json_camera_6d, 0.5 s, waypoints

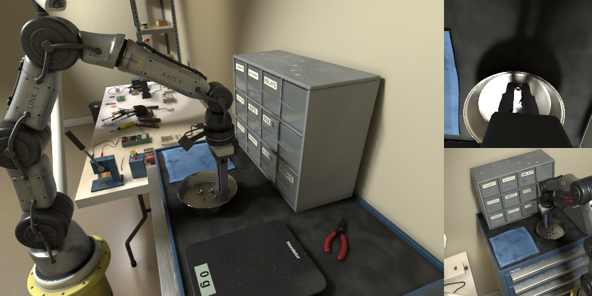R 3 102 652, 6 87 48, 32 44 -84, 10. Camera 435, -5 -87 -49
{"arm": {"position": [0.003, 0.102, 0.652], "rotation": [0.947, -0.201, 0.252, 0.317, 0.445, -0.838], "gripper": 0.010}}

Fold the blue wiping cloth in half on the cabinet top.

{"arm": {"position": [-0.003, 0.073, 0.643], "rotation": [0.947, -0.201, 0.251, 0.317, 0.445, -0.838], "gripper": 0.024}}
